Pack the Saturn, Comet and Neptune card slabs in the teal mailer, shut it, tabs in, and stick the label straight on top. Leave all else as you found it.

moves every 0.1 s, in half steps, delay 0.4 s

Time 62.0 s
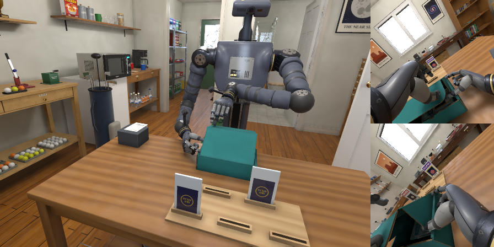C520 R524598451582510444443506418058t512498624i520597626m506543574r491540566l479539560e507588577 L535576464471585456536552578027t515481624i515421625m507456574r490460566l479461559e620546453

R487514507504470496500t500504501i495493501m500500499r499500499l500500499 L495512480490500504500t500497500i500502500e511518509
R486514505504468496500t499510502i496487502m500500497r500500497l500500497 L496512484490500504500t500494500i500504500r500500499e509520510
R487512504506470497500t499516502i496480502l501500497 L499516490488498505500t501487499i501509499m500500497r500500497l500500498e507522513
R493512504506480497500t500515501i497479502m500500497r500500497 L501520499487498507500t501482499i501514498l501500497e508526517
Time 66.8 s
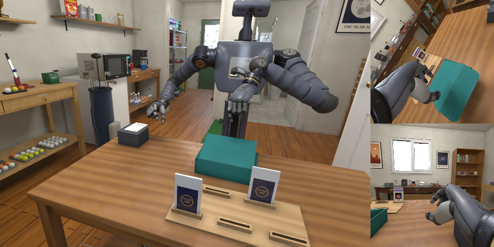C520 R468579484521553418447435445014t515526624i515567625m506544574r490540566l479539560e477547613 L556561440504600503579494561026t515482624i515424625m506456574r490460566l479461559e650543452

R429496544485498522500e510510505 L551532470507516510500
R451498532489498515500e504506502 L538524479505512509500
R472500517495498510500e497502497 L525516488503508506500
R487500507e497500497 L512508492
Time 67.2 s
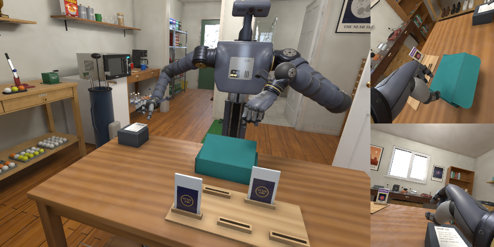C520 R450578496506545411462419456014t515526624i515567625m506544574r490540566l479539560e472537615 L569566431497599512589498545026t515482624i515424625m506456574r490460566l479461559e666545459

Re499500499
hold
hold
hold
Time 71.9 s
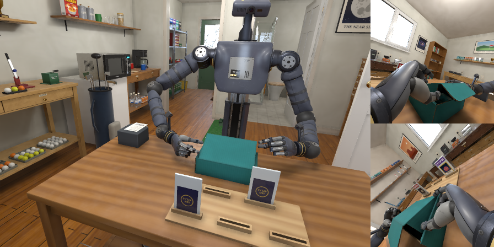C520 R517595444596509475476497403057t515498625i515595626m506544574r490540566l479539560e458555545 L579586437406524523533562571027t515483624i515423625m506456574r490460566l479461559e667583512

L495456488
L495456483
L492458480
R500500500500502500500 L491460478
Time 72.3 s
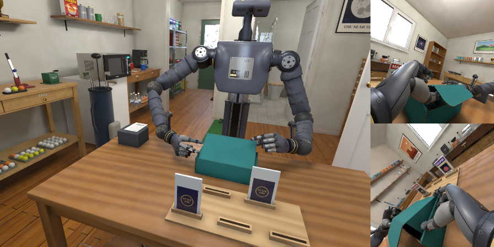C520 R517595444596509475476497403057t515498625i515595626m506544574r490540566l479539560e458555545 L573582439406524523533562571027t515483624i515423625m506456574r490460566l479461559e667583511

R503502500501508499500 L494468481
R507504502501516499500 L496478487
R513502502503524500500 L499488493t501500500
R517502501504530499500
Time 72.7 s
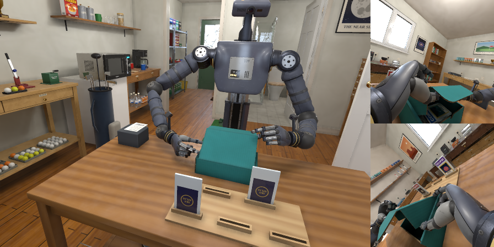C520 R517595444596509475475497403057t515498625i515595626m506544574r490540566l479539560e458556545 L572573435406524523533562571028t514483624i515423625m506456574r490460566l479461559e668581505

R517504501506532497500
R514506501506532497500 Lt502499500
R511506500504526499500 L501502501
R506506500504516499500 L501504504
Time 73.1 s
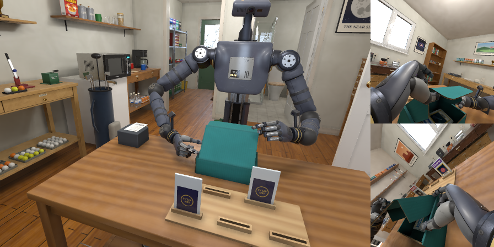C520 R519596444593509465465498406057t515498625i515595626m506544574r490540566l479539560e460560550 L571569433406524523533562571028t514483624i515423625m506456574r490460566l479461559e668580503

R501504499504508499500 L501510507
R500504500504504499500 L502516509t500499500
L511518506t499500500
L520516504
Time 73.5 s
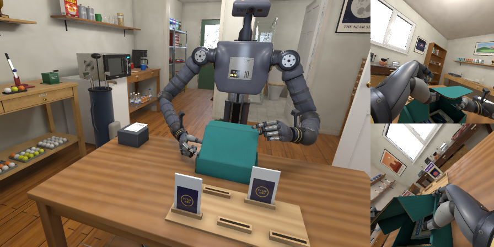C520 R522597443583510445444503417057t515498625i515596626m506544574r490540566l479539560e475575564 L571570433406524523533562571028t515483624i515423625m506456574r490460566l479461559e668581503

L529510496e517492504
Ri497501499 L533502489500500497500t500503500i500497500
L526488484499500490500
L511474485498502483500t500503500
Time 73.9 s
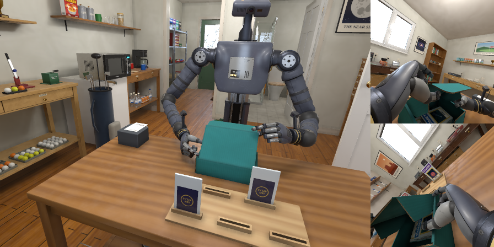C520 R522597443581511443442505418057t515498625i516595626m506544574r490540566l479539560e477576565 L573573434406524523533562571027t516482624i515423625m506456574r490460566l479461559e668581506

L488460487495502474500
L471456489494502467500
Ri497500500 L466458493494500464500
L468466494494498467500
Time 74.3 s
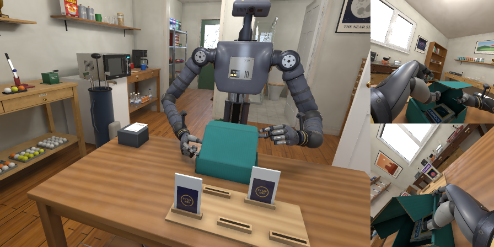C520 R522597443581510443442504418057t515498625i516596625m506544574r490540566l479539560e477576565 L579572432407529523536561570030t515485624i515421625m506456574r490460566l479461559e675577502

L470474497496498471500
L473480500495498474500
L476486500495498477500
Ri497501499 L477488502497496479500
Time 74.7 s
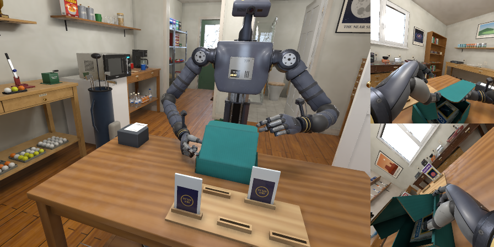C520 R522597443581510443442504418057t515498625i516595625m506544574r490540566l479539560e477576565 L573564430417551522551554568031t515485624i515421625m506456574r490460566l479461559e684561486

L477490505497496479500e493466466
L476492506495494480500e486480470
L470492509494494479500
L467492511492492477500
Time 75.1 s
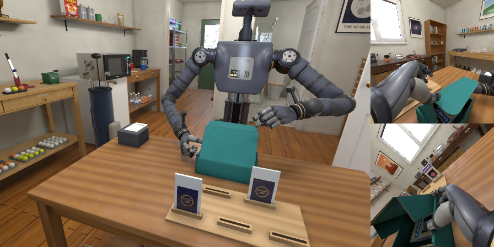C520 R522597443581510443442504418057t515498625i515595626m506544574r490540566l479539560e477576565 L568561430427566519559546566032t515485624i515421625m506456574r490460566l479461559e685550476

L463492515492488477500
L458494519490484477500
L454494523487482477500
L451496529487478477500
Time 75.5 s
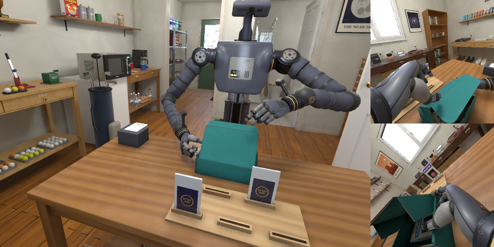C520 R522597443581510443442504418057t515498625i515596625m506544574r490540566l479539560e477576565 L563559432438577513563539567032t515485624i515421625m506456574r490460566l479461559e680548470

Ri496500500 L446498536484476479500
L443502539482474481500
L442508543482474484500
L441514546481472485500
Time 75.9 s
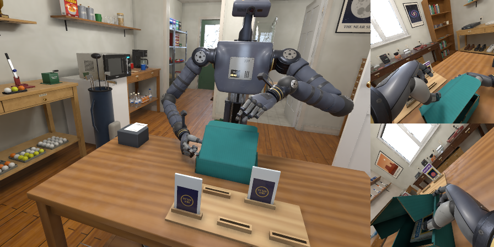C520 R522597443581510443442504418057t515498625i515596625m506544574r490540566l479539560e477576565 L554559436451587500561534572032t515485624i515421625m506456574r490460566l479461559e666554464

L443518547481472488500e387524504
Ri497501499 L447518546482474492500e396518511
L459514538486482497500
L472512526492488497500
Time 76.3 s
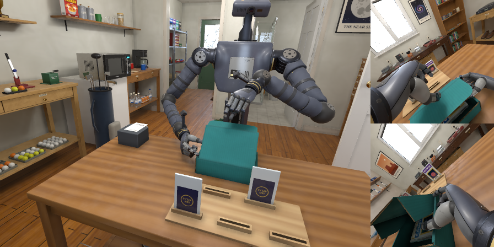C520 R522597443581510443442504418057t515498625i515595626m506544574r490540566l479539560e477576565 L543560444464591480551537578032t515485624i515421625m506456574r490460566l479461559e642561462

L488506511496494498500
L496502501
hold
hold
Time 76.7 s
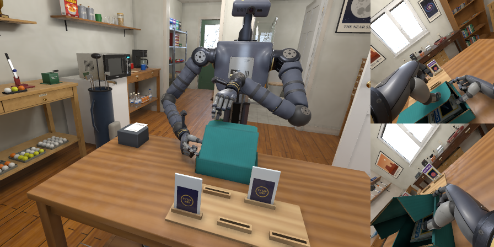C520 R522597443582510443442504418057t515498625i515595625m506544574r490540566l479539560e477576564 L534563452473590465540543581032t515485624i515421625m506456574r490460566l479461559e627564464

hold
hold
Ri498501500
L500502497
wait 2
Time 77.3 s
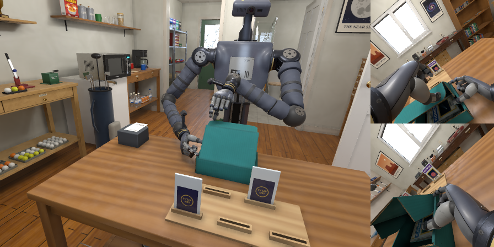C520 R522597443581510443442504418057t515498625i515595625m506544574r490540566l479539560e477576565 L532563454474589463538545581032t515486624i515421625m506456574r490460566l479461559e624564465

hold
R500506500i497501499
R500508500504500499500 L501506501
R501512501506498497500 L502524509497500500500
R501514504506498497500 L504542513496500501500
R501516504507500499500i496501499 L504556513493500504500e526520517
R503518506 L504562507488500505500e529520517
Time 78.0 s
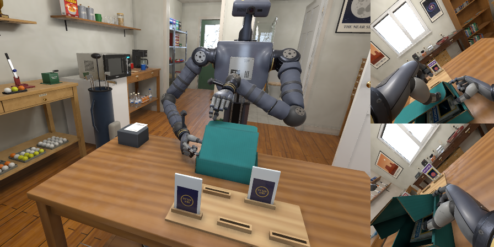C520 R522597443581510443442504418057t515498625i515595626m506544574r490540566l479539560e477576565 L532564454474589463538545581032t515485624i515421625m506456574r490460566l479461559e624565465

R503518506507500499500 L500554497484500506500e528516515
R501516507i494498499 L496540487483498508500e524512511
L494528481483500508500t499500500e517506506
R500514506i494495500 L494520481486500508500e513502502
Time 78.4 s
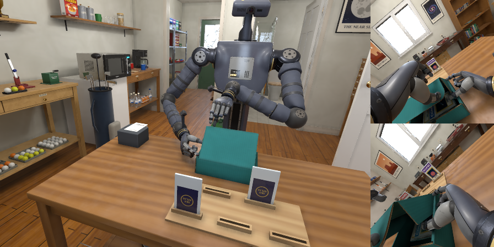C520 R522598443582510443443505418058t515498625i518598625m506544574r490540566l479539560e477576565 L533575456472586458537550578032t516486624i515421625m506456574r490460566l479461559e629569468

R500514506i491494500 L494512481488500505500
R500514506t501500500i491493501 L495506483491500502500
Ri492492501 L496502487494500503500
Rt502501500i492491501 L496502490t499499501
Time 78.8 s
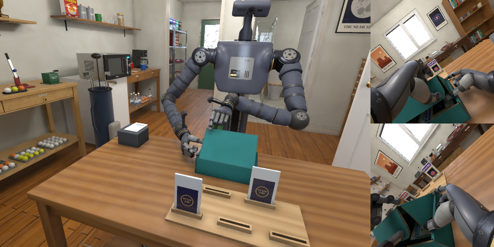C520 R522598444582510443443505418059t514498625i519600624m506544574r490540566l479539560e477576565 L532581453467579448534561571032t515486624i515421625m506456574r490460566l479461559e633570470

Ri492491501 L498502491499500501500
Ri491490501 L497502494t499498500
Lt499497500
Rt501500500i491489500
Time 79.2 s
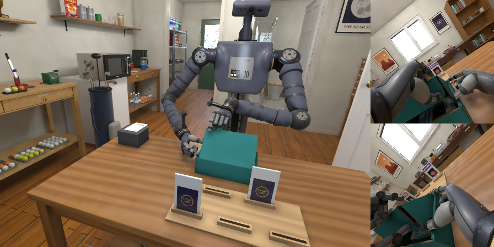C520 R522598444582510443443505418059t514498624i518599625m506544574r490540566l479539560e477575565 L532581451466576444533565569033t515487624i515421625m506456574r490460566l479461559e633570470

R501516504509498498500t501498500i490491500
R501516504509494498500t501497500i490491500
R497518506507488496500i490491500
R493518507507478496500t501498500i490490500
R488520508507470496500t500499500 L500504497499500501500t500499500i500503500
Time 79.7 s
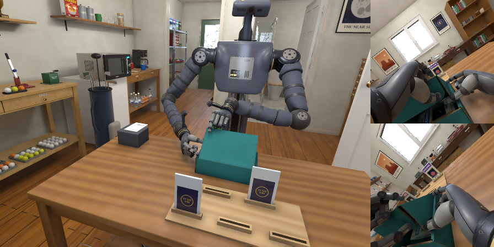C520 R522597444582510443443505418057t515498624i517598626m506544574r490540566l479539560e477576565 L531581451466576444532565568033t515486625i515421625m506456574r490460566l479461559e633570470

R486520508509468498500t499501500 L500510500494500503500t500495499i500505500m500500499r500500499
R487522509509470498500 L501514501491500502500t501492499i500507499m500500497r500500497l500500498
R493520510510478499500i492489500 L503520503488500505500
R495520510510488499500i492488501 L504524507487500507500m500500497r500500497l501500497
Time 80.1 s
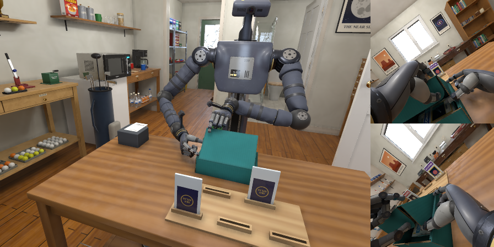C520 R521597445588509453452504412061t516495624i515599625m506544574r490540566l479539560e465565557 L531581451465575444532566568032t514486625i515421625m506456574r490460566l479461559e633570470

L504524510487500507500i500501500m500500497r500500497l501499498
L504524510487500507500t500495500i500505500
R501520507511498500500i492487501 L504522510487498507500r499499498
L504520510488500505500t501495499i501507499
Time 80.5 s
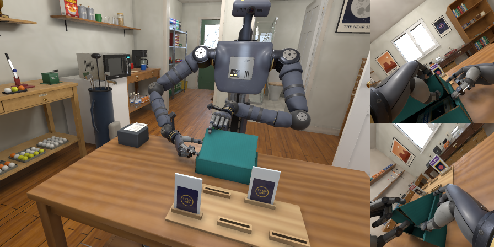C520 R519597446595508469468504405060t515496624i515599625m506544574r490540566l479539560e458556548 L532584452463570439530571564023t515480624i515427625m506456572r490460564l478461558e635572472

Ri492487500 L502516509490500504500t501494499i501508499
L503512506494500503500
Ri492487500 L500504503497500503500
L500502500
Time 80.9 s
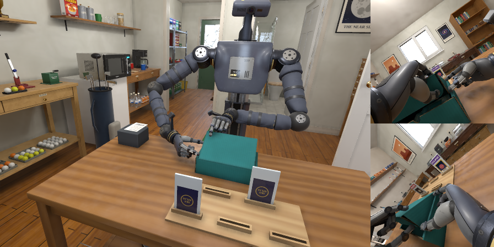C520 R519597446595507470469504405060t515496624i515599625m506544574r490540566l479539560e458556548 L533588454460562433526578557022t515479624i515427625m506456569r490459561l479460556e636575475

hold
hold
Ri493487501 L500500500504500496500e499496493
L501500501510500493500m500500499l500500499e500496492
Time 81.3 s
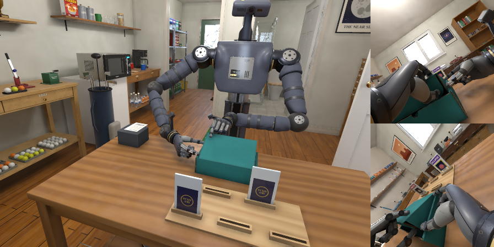C520 R519597446595507470469504405059t515496624i515598625m506544574r490540566l479539560e458556548 L533590455459559430525581553021t515479624i515427625m506456569r490459561l479460556e636575476

L504500502517500492500
Ri492486501 L507502505526500490500t500496500i501506499r500500499
L507504507529500487500t500499500i500502500
Ri492490500 L504506507530500486500t500501500i500499500m500500501r500500501l500500501
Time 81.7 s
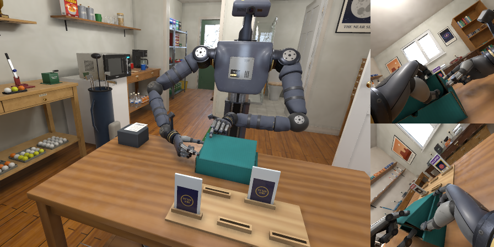C520 R519597446595507470469504405059t515496624i515598625m506544574r490540566l479539560e458556548 L533590455460561432526579555021t515478624i515427625m506456569r490459561l479460556e636575475

R501520507 L503514506529500487500t500502500i500498500r500500501e493496495
Ri492491499 L504522507525500488500i500498500e494496497
R501520507i492492499 L503530506519500491500e499500501
R500518506508498500500i492493499 L503536506516500494500i500501500
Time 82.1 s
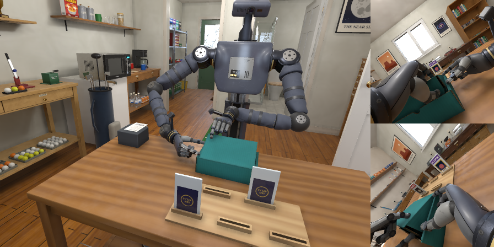C520 R519597446595507470469504405058t515496624i515595626m506544574r490540566l479539560e458556548 L535591457466576444532565568022t516479624i516427626m506456568r490459560l478460555e637575475

R499514501507498502500 L501534504512500495500
R496508498503496503500i492494499 L500528500507500496500
R493498498496494504500 L500518500i500503500
R489490502490496507500t500504500i498494499 L500506500i500504500
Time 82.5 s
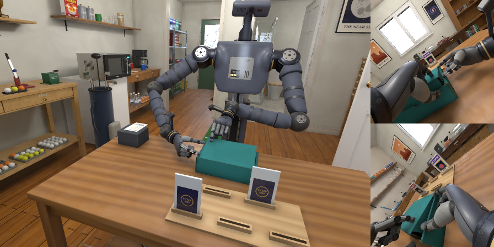C520 R519597446595507470469504405058t515496624i515595626m506544574r490540566l479539560e458556548 L536595459472586457537552577025t516481624i515423626m506456569r490459561l478460556e636574475

R477482516485500514500t500512500i502490500 L501496499501500499500
R465478535481506518500t500512500i503490500 L500486497503500497500i500505499
R451484556482512522500t500511500i503488500 L500474497504502496500i500505499
R442488570483516523500t500511500i502488500 L502464496506504492500i500500499m500500501r500500501l501500501
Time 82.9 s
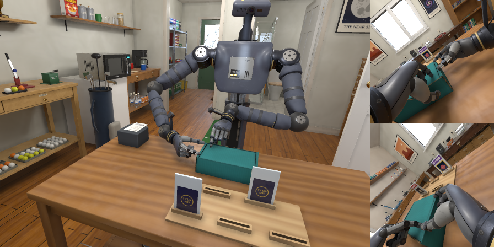C520 R518596445596509472472499404056t515497624i512591625m506544574r490540566l479539560e458555547 L536601460474588461538546580026t516481624i515422626m506456569r490459561l478460556e636576476

R436488575485518525500t500510500i500488500 L503458486511508485500i500498500m500500503r500500502e493472466
R435490574485520525500t500510500i500495500 L508458476516514479500t500501500i500497501m500500504l500500502e496462455
R435490571485520525500t500509500i500495500 L514460468518518478500r500500502e508456452
R436490569485520525500t500502500i500498500 L520462463519520480500m500500502r500500502l500500502
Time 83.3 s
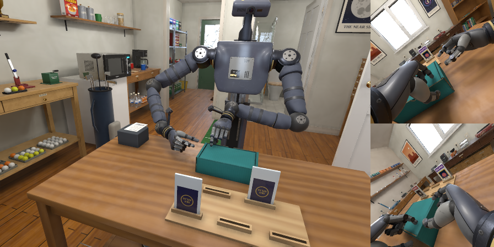C520 R511593452593517466469485406038t515508624i514580625m506544574r490540566l479539560e455552556 L536598460475590463539544581024t516481624i515427625m506456569r490459561l478460556e636575475

R435488571486520526500t501502499i501492499r500500499l500500499 L524466459519522482500r500500502
R436488572486520526500t500502500i500499500r500499500l500499500 L529470455518524484500m500500501
R439488570486520526500t500504499i500497499r500499500l501500500 L535476449518526487500r500501501l500501501
R439488570486522526500t501510498i501493498m500500498r500500498l500500499 L541478447519528491500
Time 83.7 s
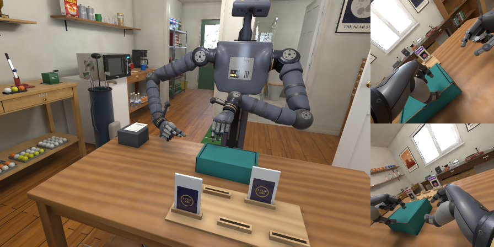C520 R495591469580531449459466415020t515521625i515569625m506544574r490540566l479539560e451540578 L539588455486596476554527580026t516482624i515424626m506457573r490459564l478460558e636565465

R442486570486522526500t500501500i499500500m500500501r500501500l500501500 L548480445519528497500
R443484571486520526500t500505499i500496499m500500499r500501499l500500499 L552480444517528498500l501500500
R446484571486520526500t499498501i499506501m500500502r500500501l500500501 L558480444516528499500l501500500
R447484573486520526500m500500501r500500501 L560478445514526503500
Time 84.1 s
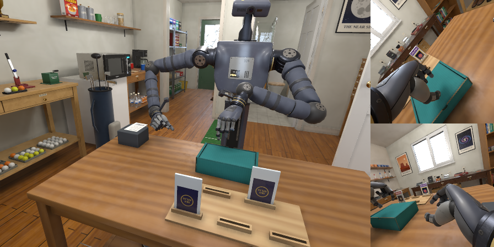C520 R483589482566539436456452424017t515523624i515566625m506544574r490540566l479539559e449528584 L544583447494599489568512572026t516482624i515424626m506457574r490459565l478460559e643557459

R449482574486522526500t500498501 L563476448514524506500
R450482576486522526500 L564474449513524505500
R453482576487522528500 L561474455510522505500
R453482576489522526500 L553478463508518506500
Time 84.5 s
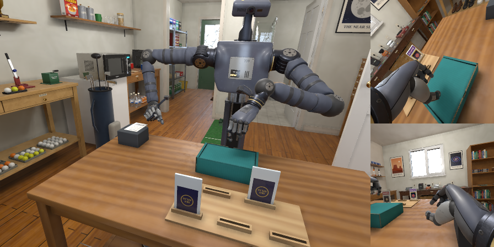C520 R468585499544545422457434438011t515528623i515564624m506543574r490540565l478539559e445509577 L557578433496600504583501555026t516482624i515424626m506457574r490460566l479461559e659546456

R456480573488520525500 L538486476506512503500
R460482566488518522500 L523492487503506500500
R468488551491514517500 L509496495
R480492535494510511500
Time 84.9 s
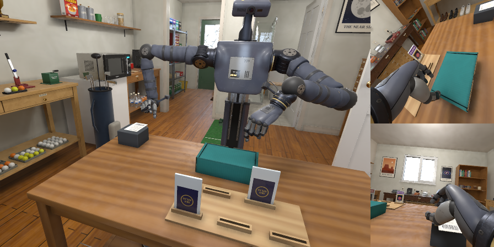C520 R457581514522544413463421451014t515526624i515567625m506544575r490540566l478539560e444504573 L570572423493599513591501541026t516482624i515424626m506457574r490460566l479461560e668540457

R491496517
hold
R500500500500500500500
hold
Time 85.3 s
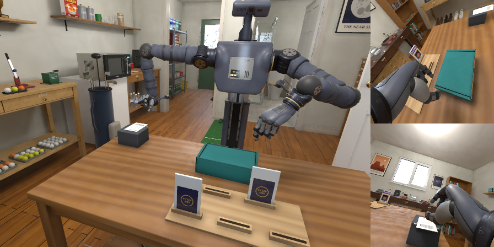C520 R449577527505540409470413460014t515526624i515567625m506544575r490540566l478539560e444505574 L574571420493599515593501537026t516482624i515424626m506457574r490460566l479461560e669540458

hold
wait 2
L501500501
hold
hold
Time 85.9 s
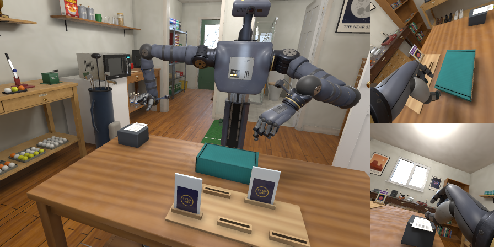C520 R448577528503540408471413461014t515526624i515567625m506544575r490540566l478539560e444505574 L574571420493599515593501537026t516482624i515424626m506457574r490460566l479461560e669540457

hold
R497514494
R496532487
R492552477
R489566470 L499500501
R486562464
R486550461
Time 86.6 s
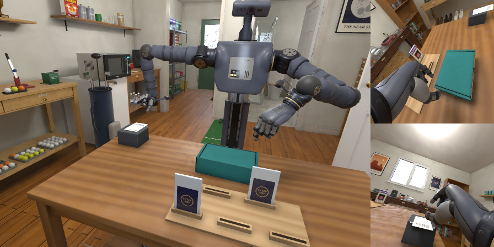C520 R448580527503540408471412461014t515526624i515567625m506544575r490540566l478539560e445508577 L574571420493599516593501537026t516482624i515424626m506457574r490460566l479461560e669540458

R489534461
R490522466t500504500i500498500
R492512477t500505500i500497500
R495506488t500505500
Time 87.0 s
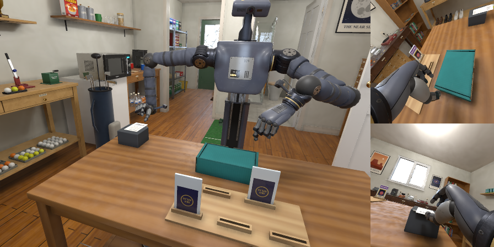C520 R445593519503539408471412462014t515526624i515567625m506544575r490540566l478539560e448521585 L574571420493599515593501537026t516482624i515424626m506457574r490460566l479461560e669540458

R497504494t500504500i500497500
Rt500504500i500497500
Rt500504500i500497500
Rt500504500i500497500
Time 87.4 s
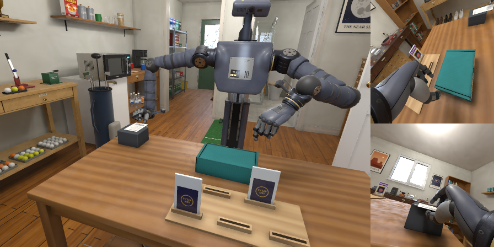C520 R443596514503540408471412461009t515530624i515565625m506543574r490540566l478539560e450525587 L574571420493599515593501537026t516482624i515424626m506457574r490460566l479461560e669540458

Rt500504500i500496500
Rt500504500
Rt500504500i501496500
R501498501t500504500i501496500
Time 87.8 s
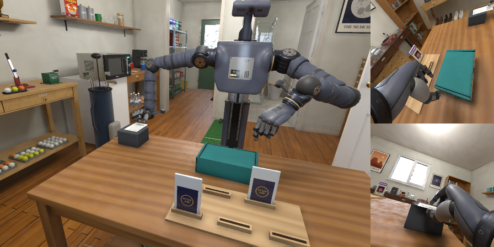C520 R443596513503540408471413461003t515535624i515562625m506543574r490540566l478539560e450526587 L574571420493599515593501537026t516482624i515424626m506457574r490460566l479461560e669540458

R501496501t500504500
R501490501t500504500i500496500
R503478506i500496500
R504466510i500496500
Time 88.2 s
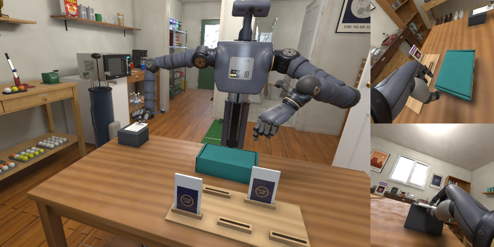C520 R443596513503540408471413461000t515539624i516557625m506543574r490540566l478539560e450526587 L574571420493599515593501537026t516482624i515424626m506457574r490460566l479461560e669540458

R506448519t500502499i500498499
R509432522t501507498i501495498m500500498r500500499l501500499
R521430514t501511496i502491496m500500497r500500497l501500497
R535438500t501512496i502490496
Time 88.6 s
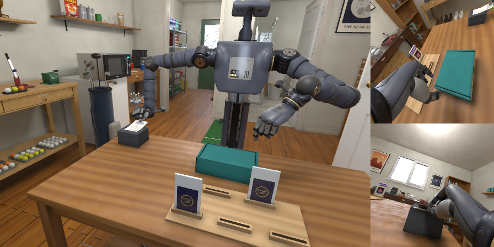C520 R443592515503540408471413461000t515542625i516554626m506543574r490540566l478539560e448520585 L574571420493599516593501537026t516482624i515424626m506457574r490460566l479461560e669540458

R555458480i502489496m500500497r500500497
R570480461m500500497r500500497l501500498
R579494447t501509497i501491497m500500497l501500498
R585500441t501510496i501490496m500500497r500500497l500500498
